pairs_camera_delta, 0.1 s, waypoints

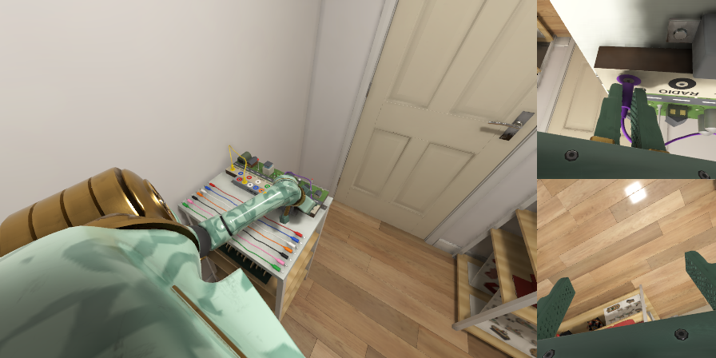R 449 301 -35, 0 74 67, -64 -51 57, 110. L 156 96 748, 51 30 81, -61 -54 58, 11. Base. Head 50 42. Camera 621, 0 -74 -67

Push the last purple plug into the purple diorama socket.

R: position x=+0 y=+0 z=+1 rotation rx=+0.0 ry=+0.0 rz=-0.1 | L: position x=+0 y=+14 z=+10 rotation rx=+0.1 ry=-0.1 rz=+0.1 grip=-11 | base forward=+0 left=+0 turn_left=+0.0 | head pan=-0.4 tilt=+0.1
